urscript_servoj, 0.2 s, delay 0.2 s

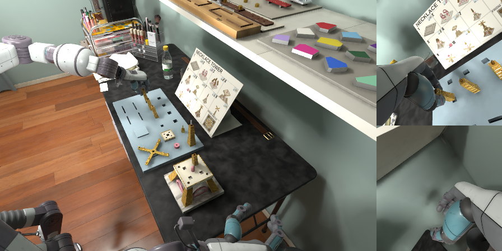R joints 39 21 46 121 33 -65 66, 648 -641 997, 90 31 -30, 32 -95 0, 45, tips 21 26 153, 30 91 154, 6 91 154. L joints 106 55 -87 110 33 -62 62, 809 239 821, 18 12 -98, -98 9 -17, 0, tips 22 -44 153, 25 -73 155, 9 -55 79. Torso joints 362. Base. Camera 372 -719 1540, 44 57 -70, 78 -63 -2
servoj([0.6809, 0.3579, 0.7957, 2.1079, 0.5813, -1.1429, 1.1585]) # right
rq_move(159) # right
set_thumb([0.021, 0.026, 0.153]) # right
set_index([0.030, 0.091, 0.154]) # right
set_middle([0.006, 0.091, 0.154]) # right
servoj([1.8453, 0.9611, -1.5180, 1.9126, 0.5690, -1.0838, 1.0807]) # left
rq_move(255) # left
set_thumb([0.022, -0.044, 0.153]) # left
set_index([0.025, -0.073, 0.155]) # left
set_middle([0.009, -0.055, 0.079]) # left
set_torso([0.362])
set_base([0.000, 0.000, 0.0000])

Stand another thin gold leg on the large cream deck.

servoj([0.6809, 0.3580, 0.7955, 2.1053, 0.5815, -1.1420, 1.1577]) # right
set_thumb([0.022, 0.025, 0.153]) # right
servoj([1.9499, 0.9166, -1.4876, 1.9556, 0.6746, -1.2108, 1.0606]) # left
set_thumb([0.023, -0.061, 0.147]) # left
set_index([0.027, -0.056, 0.148]) # left
set_middle([0.009, -0.056, 0.079]) # left
set_base([0.000, 0.000, -0.0001])
